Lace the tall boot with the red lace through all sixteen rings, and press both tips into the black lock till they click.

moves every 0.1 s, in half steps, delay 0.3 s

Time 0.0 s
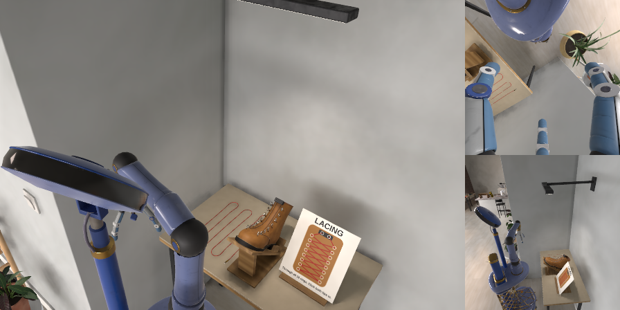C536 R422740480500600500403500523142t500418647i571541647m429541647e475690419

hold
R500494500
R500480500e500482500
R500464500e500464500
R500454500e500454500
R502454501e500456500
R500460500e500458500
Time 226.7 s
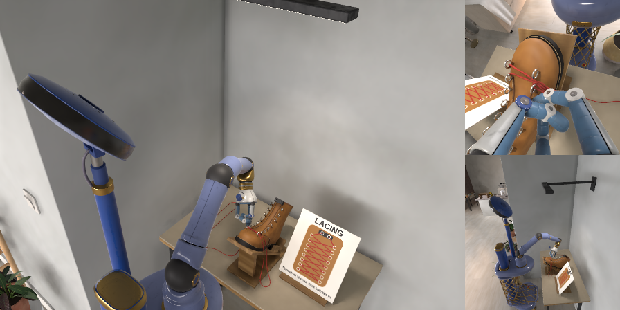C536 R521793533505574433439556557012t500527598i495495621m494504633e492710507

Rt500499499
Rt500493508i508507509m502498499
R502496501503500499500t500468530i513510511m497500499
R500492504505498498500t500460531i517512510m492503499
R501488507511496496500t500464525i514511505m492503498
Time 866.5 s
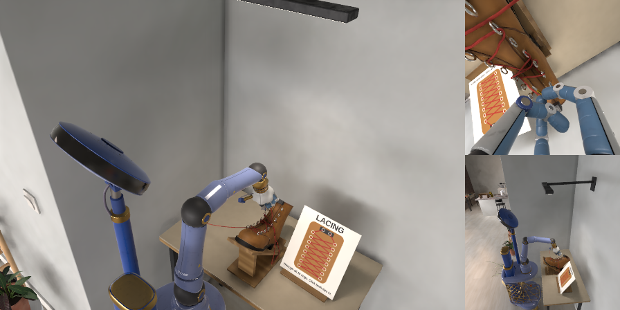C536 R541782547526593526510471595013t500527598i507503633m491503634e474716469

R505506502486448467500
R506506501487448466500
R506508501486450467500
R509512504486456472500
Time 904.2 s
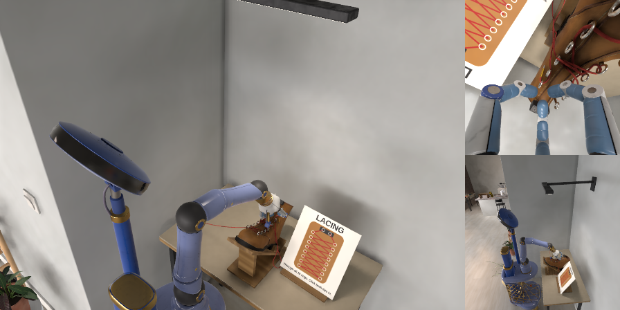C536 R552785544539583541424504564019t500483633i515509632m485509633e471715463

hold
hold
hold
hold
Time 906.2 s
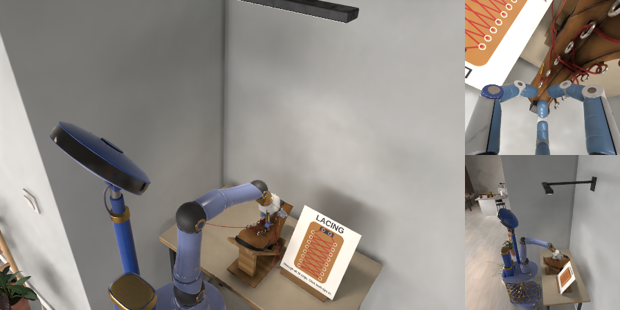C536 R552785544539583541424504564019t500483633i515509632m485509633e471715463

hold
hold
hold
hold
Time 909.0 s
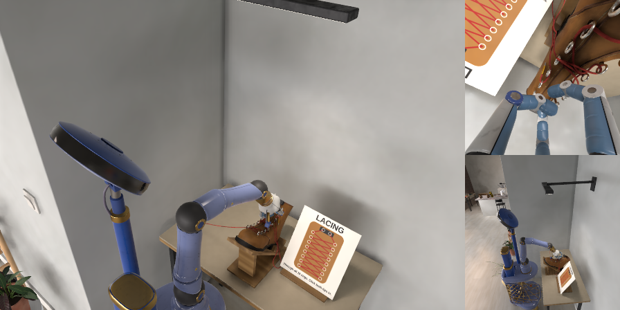C536 R552785544539583541424504564019t500517612i515509632m485509633e471715463

R518506489525494553500t500505493
R523508488532492560500
R525510489536490560500t500502497
R525518489541484556500t500501499
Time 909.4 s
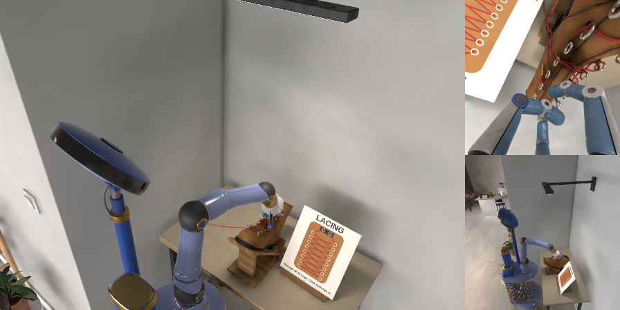C536 R553785543521585548424483563024t500524603i515509632m485509633e477716467

R523530488545478551500t500501500e614546549
R522538495547476547500t500501501
R517542501546478545500
R512538503537482539500t500499498
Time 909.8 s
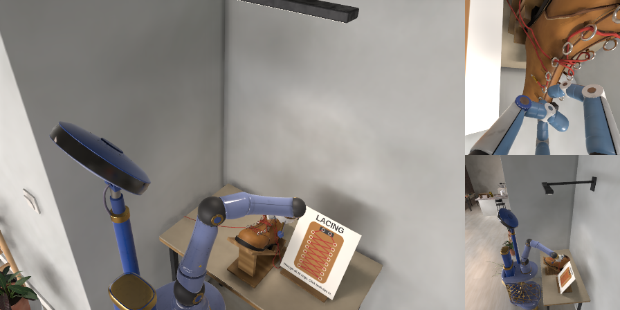C536 R556788541483570569435439545025t500527599i515509632m485509633e496722477

R505530504529488528500t500499499
R500518504519492517500t500499499
Rt500500499
Rt500500499
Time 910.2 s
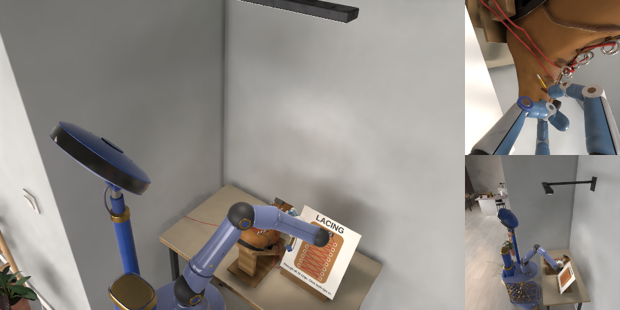C536 R559796542454537581454412513025t500527598i515509632m485509633e517735481

R500500500t500501500
Rt500500501
Rt500500502
Rt500500502
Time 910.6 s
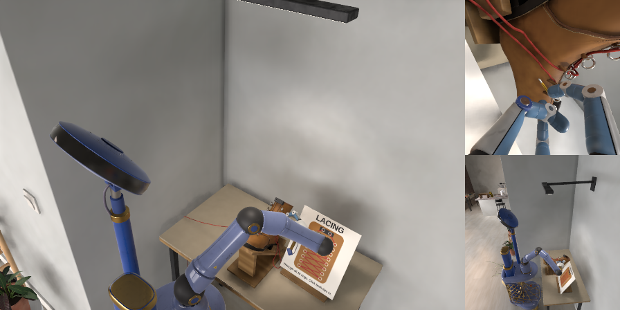C536 R559796542451532581456411509026t500527597i515509632m485509633e519737482

hold
Rt500500498
R498500504500496500500t500499499
R497500512500488500500t500499499
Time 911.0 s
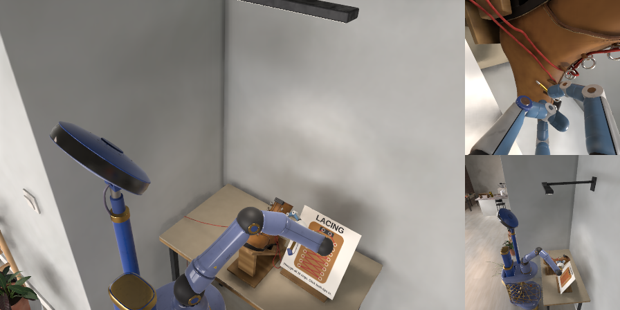C536 R559796542451532581456411509026t500527600i515509632m485509633e519737482

R494500519498484499500t500500499
R491502520498488499500t500500499
R490504513
R495502506t500500501
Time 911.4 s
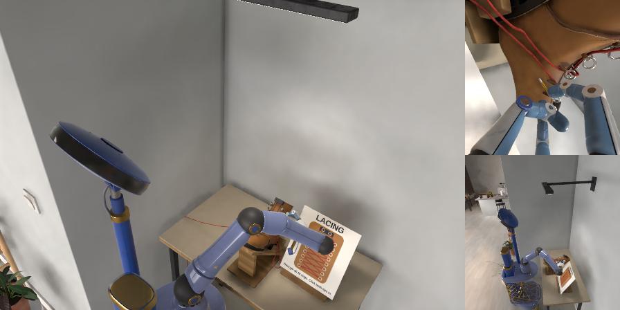C536 R559797543447533578455411507025t500527598i515509632m485509633e521739483

Rt500501502
Rt500501502
hold
Rt500499498
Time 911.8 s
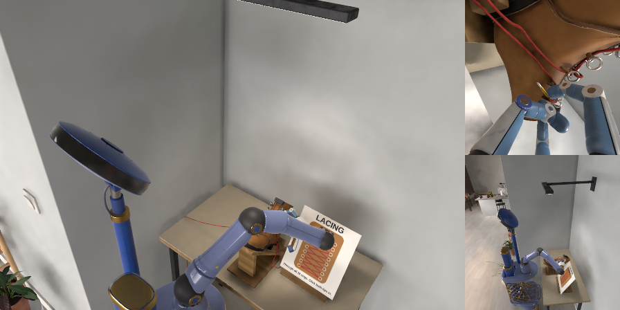C536 R557797545444533576455411506025t500527598i515508632m485509633e521740484

R499500502t500499499
Rt500499499
R500500500t500500499
Rt500500499
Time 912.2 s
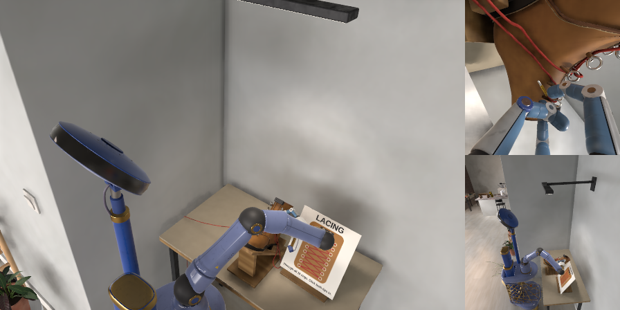C536 R557797545444533576455411506025t500527598i515508632m485509633e521740484

Rt500501500
Rt500500501
Rt500500502
Rt500500502
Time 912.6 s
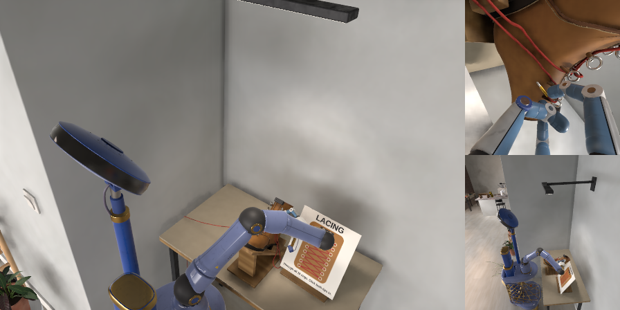C536 R557797545444533576455411506025t500527597i515509632m485509633e521740484

hold
Rt500500498
Rt500499498i497498501m503498501
hold
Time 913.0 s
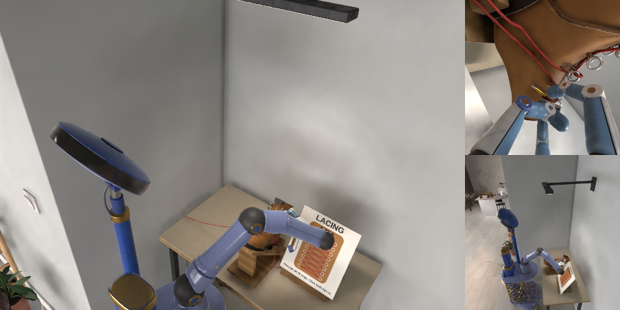C536 R557797545444533576455411506025t500527600i515509632m485509633e521740484

Rt500500499i497498501m504498501
Ri496498501m504497499
Rt500500501m505497499
Rt500500501i496499501m505497498
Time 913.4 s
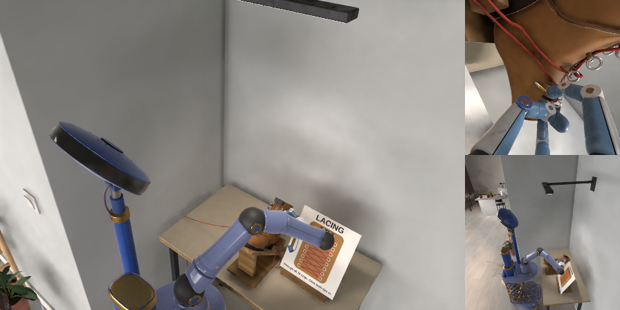C536 R557797545444533576455411506021t500526598i513507633m487508634e521740484

Rt500501502i496499500m505497498
Rt500501502i495499500m505497498
Rm505498497
Rt500499499i495499498m505500498
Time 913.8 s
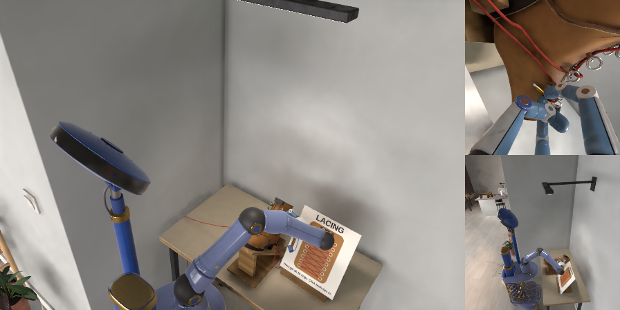C536 R557797545444533576455411506016t500527598i510505634m491504633e521740484

R499500502t500499499i497499498m503500498
Rt500499499
Rt500500499
hold
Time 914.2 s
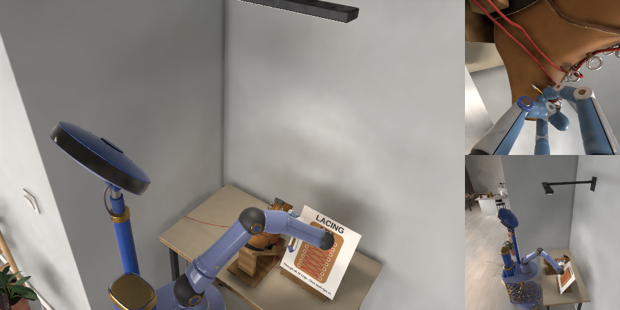C536 R557797545444533576455411506012t500527599i507505634m494502631e521740484

hold
Rt500500501
hold
Rt500501502
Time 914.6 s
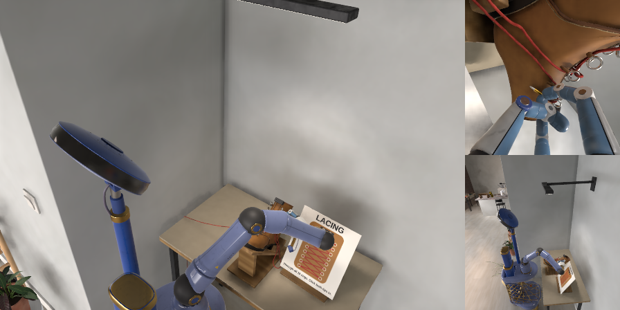C536 R557797545444533576455411506012t500527598i507505634m494502631e521740484

hold
Rt500500498
Rt500499499
Rt500499499
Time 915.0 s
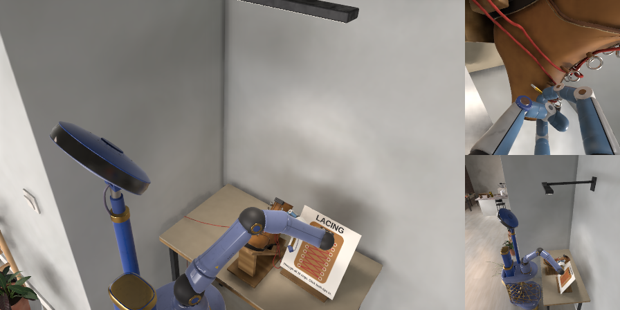C536 R557797545444533576455411506012t500527600i507505634m494502631e521740484

Rt500499499
hold
Rt500501500
Rt500501501
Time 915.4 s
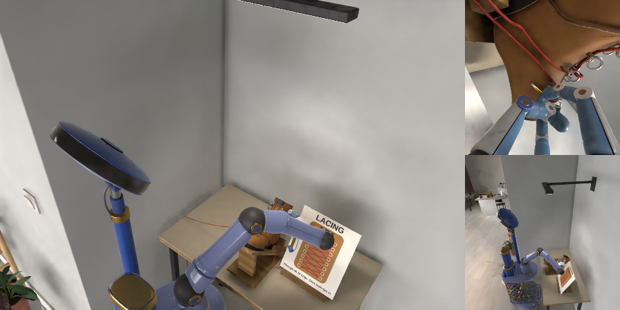C536 R557797545444533576455411506012t500527598i507505634m494502631e521740484

Rt500501502
Rt500500502
hold
Rt500499499
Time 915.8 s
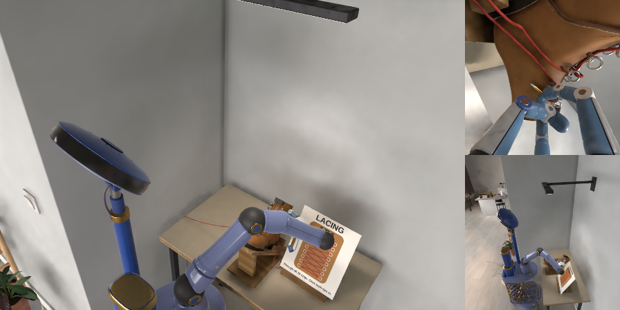C536 R557797545444533576455411506012t500527598i507505634m494502631e521740484

hold
hold
Rt500500499
hold
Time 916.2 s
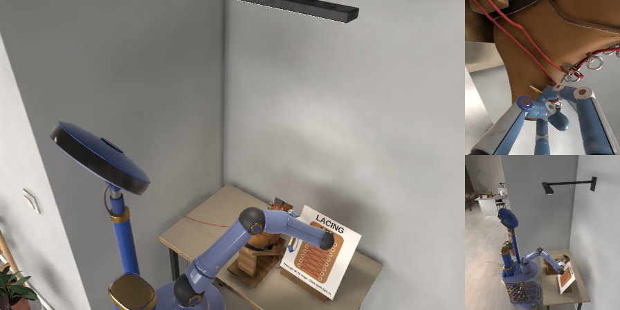C536 R557797545444533576455411506012t500527599i507505634m494502631e521740484

hold
Rt500500501
Rt500501502
hold
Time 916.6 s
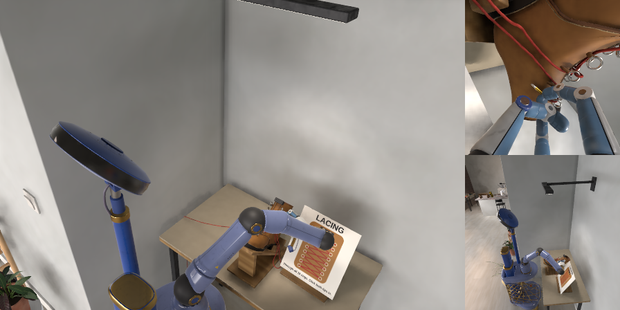C536 R557797545445533576455411506012t500527598i507505634m494502631e521740484

hold
Rt500499499
hold
hold
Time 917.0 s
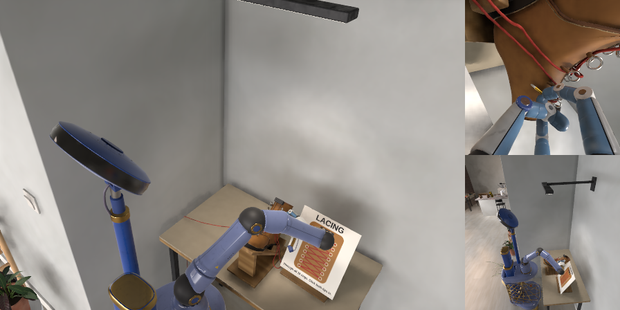C536 R557797545445533576455411506012t500528600i507505634m494502631e521740484

Rt500500499
hold
hold
Rt500500501
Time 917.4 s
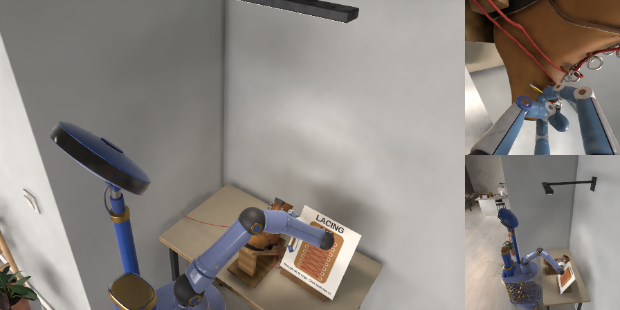C536 R557797545445533576455411506011t500527598i507505634m494502631e521740484

hold
Rt500501502
R502494495497502497500
R507488485493506492500t500500499
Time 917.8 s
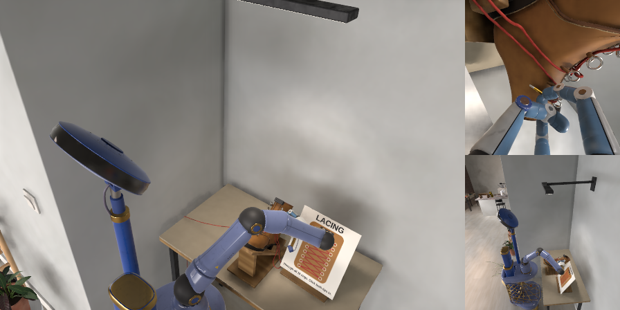C536 R557797545445533576455411506012t500527598i507505634m494502631e521740484

R506484483478516481500t500499499
R499478487463524470500
R496478489464524468500t500499499
R497484492473518477500t500500499
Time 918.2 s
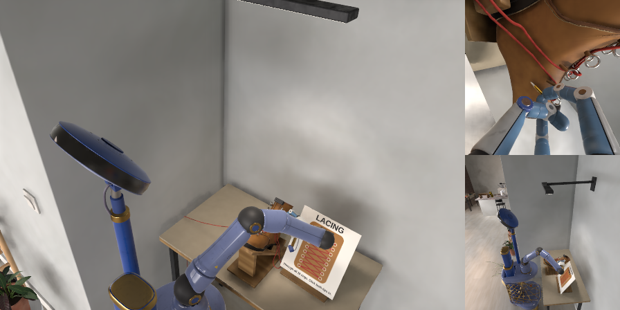C536 R559796543451542576450415515012t500527599i507504634m494502631e516735483

R502492496484510486500
R500496500494504495500t500501501
hold
Rt500501502
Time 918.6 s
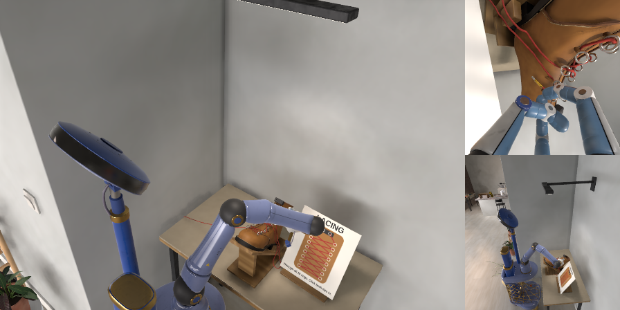C536 R558793542470563572441429538011t500527598i507504634m494502631e502726480

hold
Rt500482523i500500499m499502502
Rt500460533i505502499m494505502
Rt500462527i506503498m492506501
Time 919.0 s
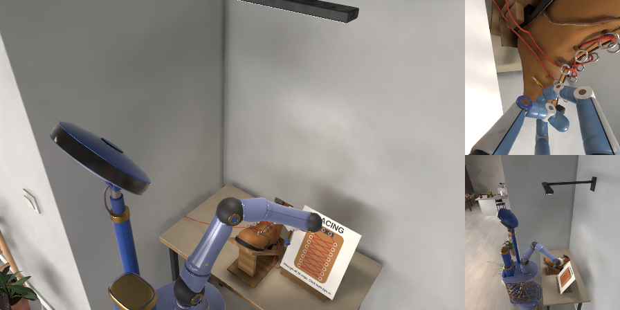C536 R558793542471564571440430539012t500528599i507504634m494502631e502725480

Rt500475513i506503499
Rt500486506
Rt500494502i501501500m499501500
hold
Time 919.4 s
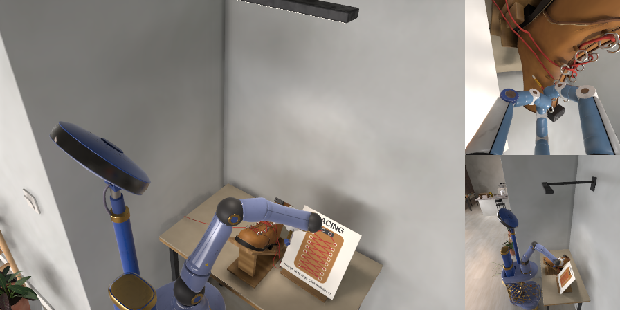C536 R558793542471564571440430539007t500493629i512506633m488506633e502726480

hold
hold
hold
hold
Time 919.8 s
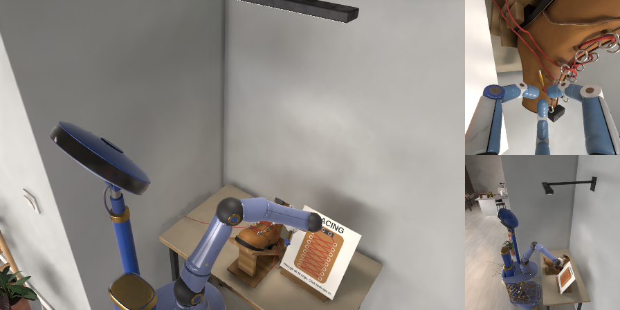C536 R558793542471564571440430539015t500485632i514508632m486508633e502726480

hold
hold
hold
Rt500503503
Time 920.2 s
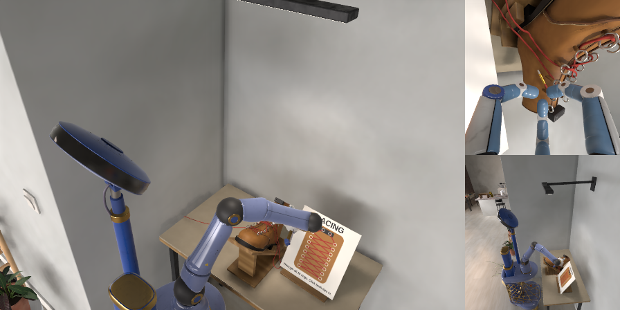C536 R558793542471564571440430539015t500485632i514508632m486508633e502726480

Rt500504504
Rt500507499
Rt500510495
Rt500510495
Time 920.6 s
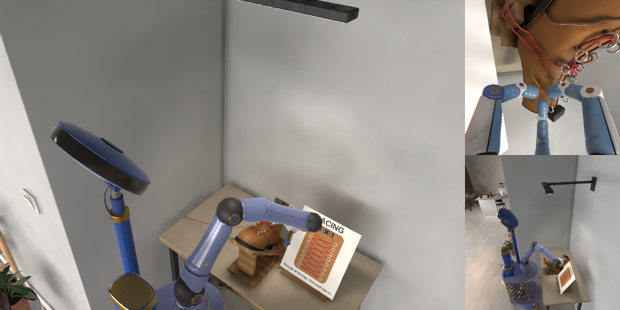C536 R558793542471564571440430539014t500486634i514508632m486508633e502726480

Rt500510494
Rt500509494
Rt500509493
Rt500509493
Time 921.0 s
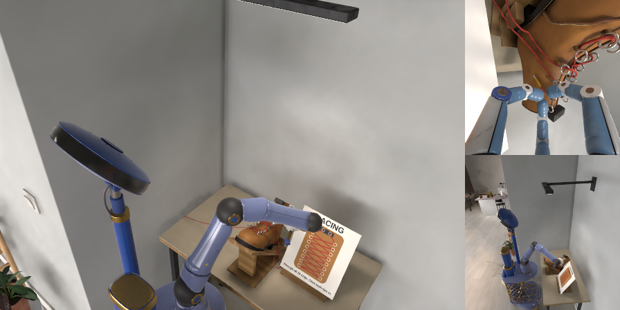C536 R558793542471564571440430539007t500497630i514508632m486508633e502726480

Rt500508493
Rt500508492
Rt500508492
Rt500507492
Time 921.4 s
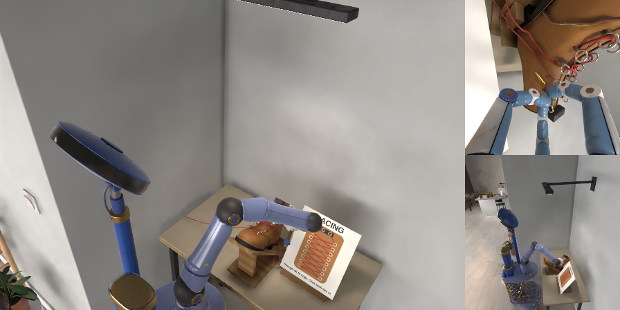C536 R558793542471564571440430539010t500508622i514508632m486508633e502726480

Rt500507492
Rt500507491
Rt500506491
Rt500506492
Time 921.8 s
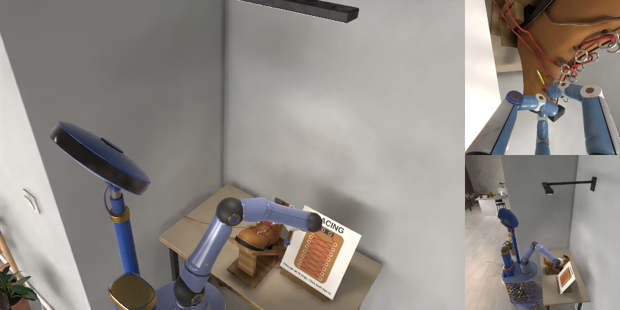C536 R558793542471564571440430539016t500517613i514508632m486508633e502726480

Rt500505493
hold
hold
Rt500501500
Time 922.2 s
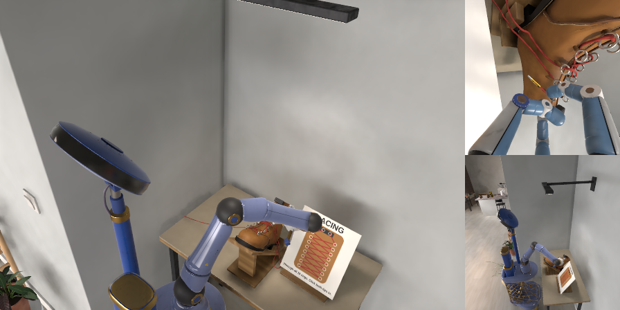C536 R558793542471564571440430539022t500526601i514508632m486508633e502726480

Rt500501501
hold
Rt500499499
Rt500499499
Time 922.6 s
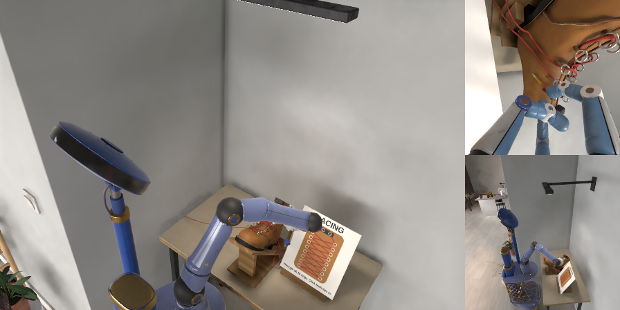C536 R558793542471564571440430539023t500528600i514508632m486508633e502726480

hold
Rt500500498
Rt500500499
hold
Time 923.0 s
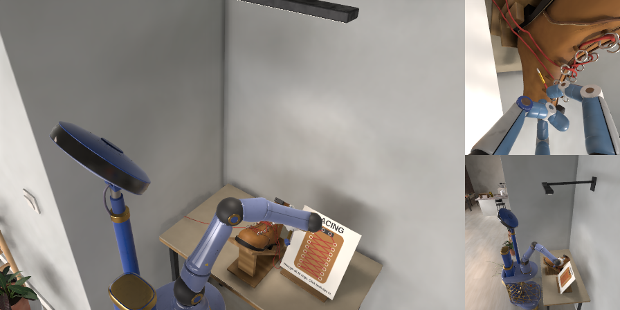C536 R558793542471564571440430539023t500527599i514508632m486508633e502726480

Rt500500501
hold
Rt500501502
hold
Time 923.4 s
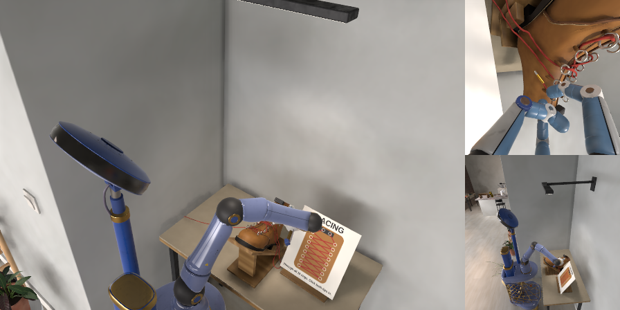C536 R558793542471564571440430539023t500527598i514508632m486508633e502726480

Rt500499498
Rt500499499
Rt500499499
Rt500500499
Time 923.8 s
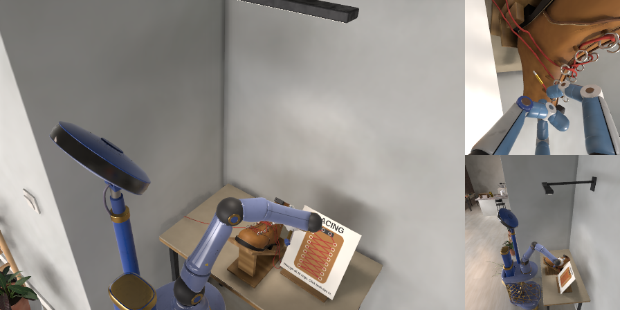C536 R558793542471564571440430539024t500528600i514508632m486508633e502726480

Rt500500499
Rt500501500
Rt500500501
Rt500500502
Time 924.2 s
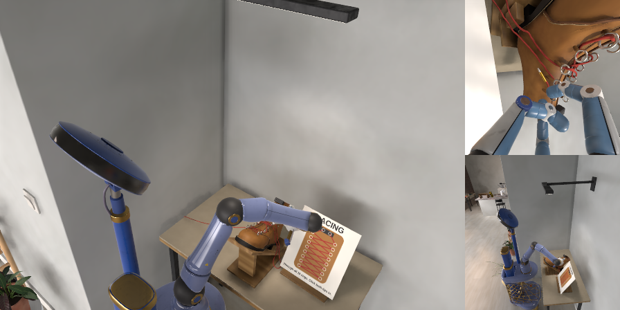C536 R558793542471564571440430539023t500527598i514508632m486508633e502726480

Rt500500502
hold
Rt500500498
Rt500499499
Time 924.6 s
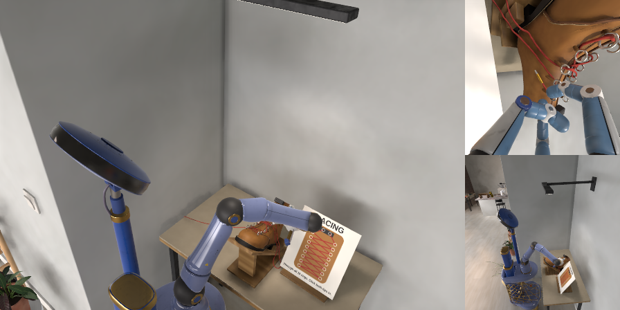C536 R558793542471564571440430539023t500527599i514508632m486508633e502726480

Rt500499499
Rt500500499
Rt500500499
hold
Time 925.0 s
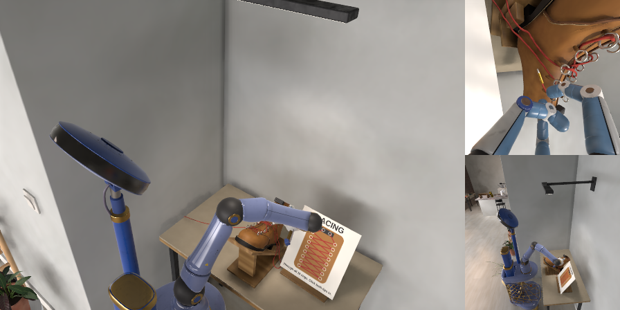C536 R558793542471564571440430539023t500527598i514508632m486508633e502726480

Rt500500501
Rt500501502
Rt500501502
hold
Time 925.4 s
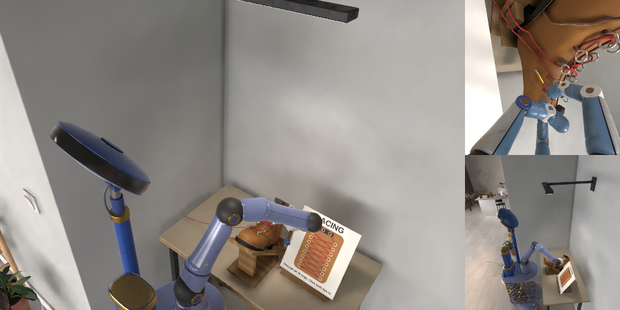C536 R558793542471564571440430539023t500527598i514508632m486508633e502726480

Rt500499498
Rt500499499
Rt500499499
Rt500500499
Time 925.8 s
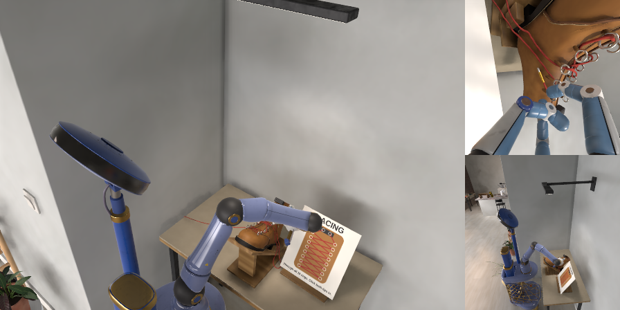C536 R558793542471564571440430539023t500528600i514508632m486508633e502726480

Rt500500499
Rt500501500
Rt500500501
Rt500500502
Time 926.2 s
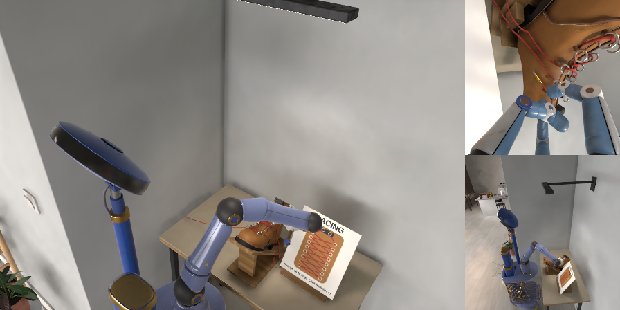C536 R558793542471564571440430539023t500527597i514508632m486508633e502726480

Rt500500502
hold
Rt500500498
Rt500499498
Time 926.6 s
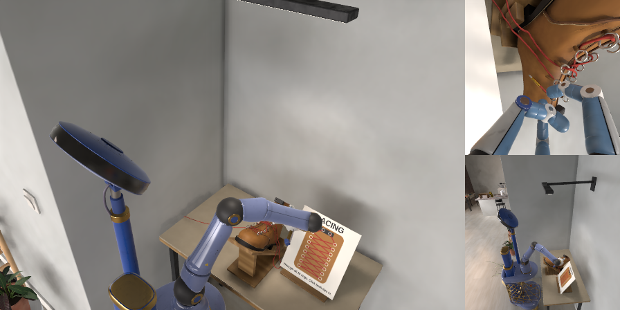C536 R558793542471564571440430539023t500527599i514508632m486508633e502726480

hold
Rt500500499
hold
Rt500501500
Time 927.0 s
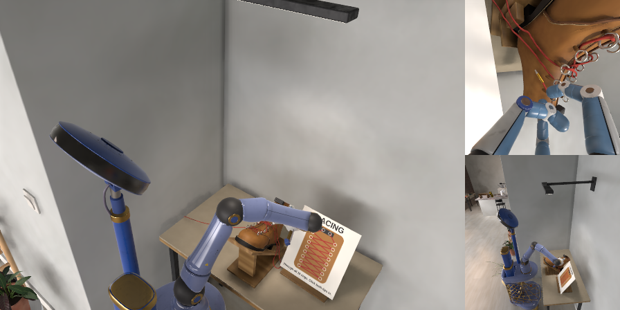C536 R558793542471564571440430539023t500527598i514508632m486508633e502726480

Rt500500501
Rt500500502
Rt500500502
hold
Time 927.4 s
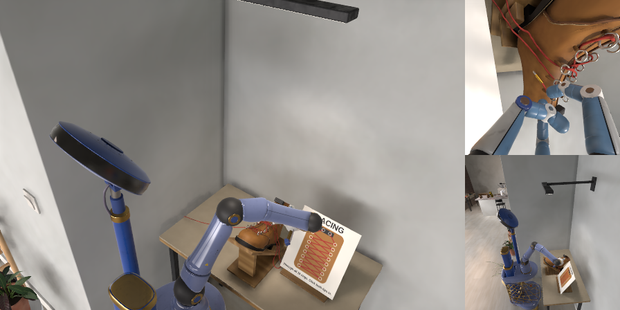C536 R558793542471564571440430539023t500527597i514508632m486508633e502726480

Rt500500498
Rt500499498
hold
hold
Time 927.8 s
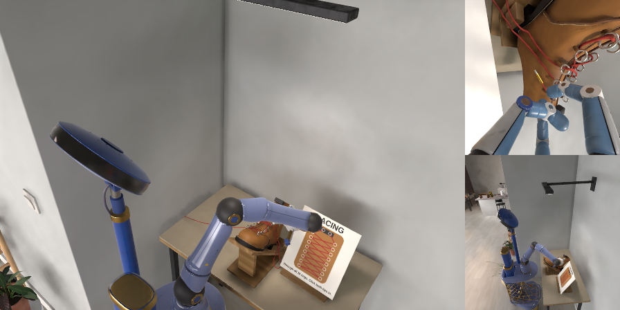C536 R558793542471564571440430539023t500527600i514508632m486508633e502726480

hold
Rt500501500
R500502500501498503500t500501501
R501506503506492511500
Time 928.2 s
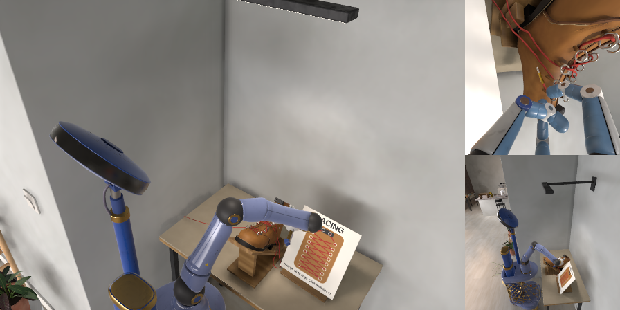C536 R558793542471564571440430539022t500526597i514508632m486508633e502726480

R502514505510486522500t500501502
R503524508514478533500
R503528508518474539500t500499499e588574529
R503526508520476539500t500499499e584578522
